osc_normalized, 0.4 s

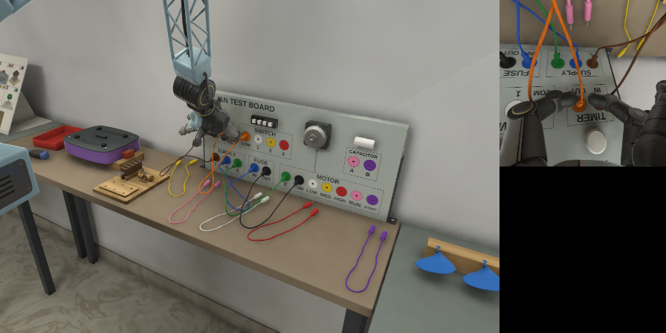R 816 -139 159, 68 6 -73, 6 99 13, 16, tips 0 -21 158, 30 124 157, 0 19 160, -30 123 159. Camera -172 -590 601, 84 29 -45, 34 -94 2

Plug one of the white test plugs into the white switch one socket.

[-0.175, -0.040, 0.148, -0.078, 0.107, 0.013, 0.70, 0.000, -0.019, 0.001, 0.000, 0.000, 0.000, 0.000, 0.005, -0.005, 0.000, 0.005, -0.007]
